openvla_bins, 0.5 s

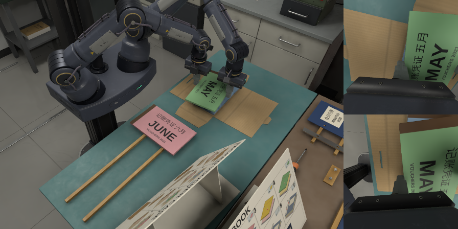R 114 -151 1285, -2 68 74, 85 40 -35, 0. L 253 -89 1225, 1 68 73, -84 -39 37, 0. Base. Camera 902, 0 -67 -74

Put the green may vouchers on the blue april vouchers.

145 116 144 128 141 141 0 138 124 137 129 141 142 0 128 128 128
